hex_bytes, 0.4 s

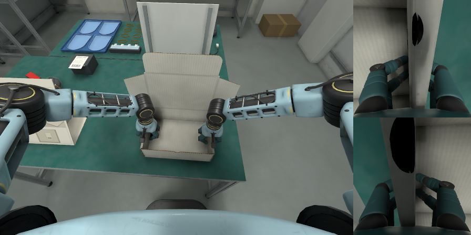R 149 643 303, 4 100 0, -100 4 8, 7, tips 18 -10 130, 19 13 128, -19 14 128, -19 -10 129. L -132 642 324, -8 100 0, -99 -8 8, 7, tips 19 9 130, 19 -14 128, -19 -14 128, -19 9 129. Base. Head 0 57. Camera 658, 0 84 55, 100 0 0

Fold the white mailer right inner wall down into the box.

7EB8107677BD7EE802F578008008008008008008008008008008008007E27F67CC8187F47FDF64800800800800800800800800800800800800800800800800800
